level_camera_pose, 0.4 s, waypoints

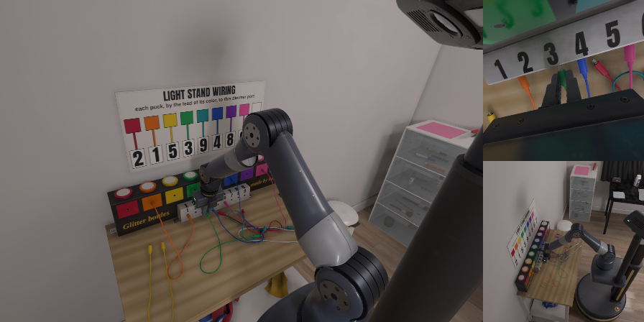R -106 674 772, -12 98 18, 84 1 54, 11. Base. Camera 712, 3 49 87, 100 -5 0
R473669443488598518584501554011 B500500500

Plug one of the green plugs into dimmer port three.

R472669445488598518584501554000
